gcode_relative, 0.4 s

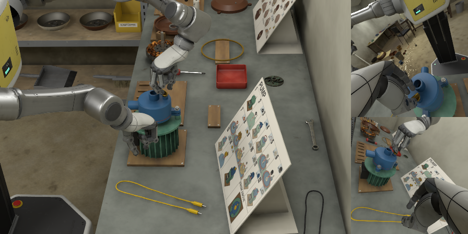R 582 -328 225, 0 0 -100, 71 70 0, 9, tips 16 32 134, 17 69 136, 7 47 81, -11 44 71. L 630 -51 245, 0 0 -100, 84 54 0, 15, tips 16 -35 134, 25 -66 135, 7 -66 135, -11 -43 70. Base. Camera 798 -1569 1246, -7 80 -59, 100 6 -4

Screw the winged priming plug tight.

T1 G91 G1 X0.0 Y0.5 Z0.1 A0.0 B0.0 C0.0 S9.2
T2 G91 G1 X1.6 Y2.0 Z1.4 A-0.3 B-0.1 C37.5 S22.2
T2 M100 (thumb) -1.0 1.1 0.0
T2 M100 (index) 0.0 -1.7 0.0
T2 M100 (middle) 0.0 -1.0 0.1
T2 M100 (ring) 0.0 0.0 1.0
M100 (base) 0.0 -0.1 0.0
